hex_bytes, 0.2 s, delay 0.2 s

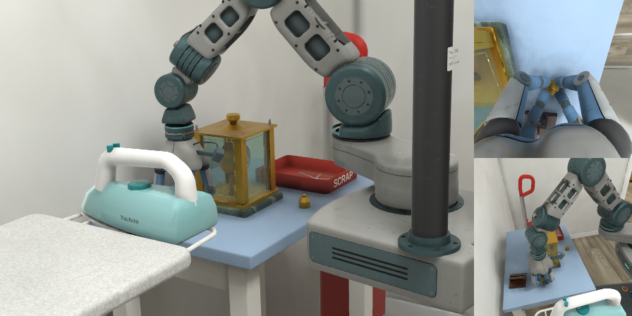R -133 540 1565, 0 100 0, -99 0 -17, 20, tips 0 -20 157, 19 0 157, 0 19 157, -20 0 157. Base. Camera 560, -1 26 96, 100 4 0

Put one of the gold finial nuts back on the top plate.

801800763800800800F8280080E7F67F48007FD8007EC7F4800800800800800800
